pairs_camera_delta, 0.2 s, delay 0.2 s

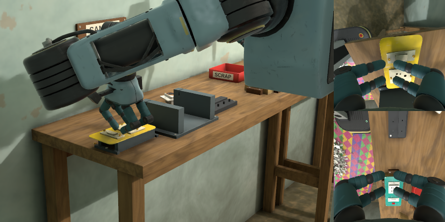R 260 -176 1501, 0 95 31, -79 -19 58, 14, tips 19 -15 109, 19 15 109, -19 15 109, -19 -15 110. L -91 48 1143, 3 91 42, -69 -28 66, 13, tips 19 14 109, 19 -14 109, -19 -15 109, -19 14 109. Base. Camera 434, 0 -95 -31

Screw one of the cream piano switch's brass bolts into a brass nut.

R: position x=+0 y=+0 z=+0 rotation rx=-0.1 ry=+0.0 rz=+0.0 grip=-1 thumb thumb_x=+0 thumb_y=+0 thumb_z=+0 index index_x=+0 index_y=+0 index_z=+0 middle middle_x=+0 middle_y=+0 middle_z=+0 ring ring_x=+0 ring_y=+0 ring_z=+0 | L: position x=-20 y=-2 z=+5 rotation rx=+0.0 ry=-59.3 rz=-20.7 grip=+1 thumb thumb_x=+0 thumb_y=+0 thumb_z=+0 index index_x=+0 index_y=+0 index_z=+0 middle middle_x=+0 middle_y=+0 middle_z=+0 ring ring_x=+0 ring_y=+0 ring_z=+0 | base forward=+0 left=+0 turn_left=+0.0
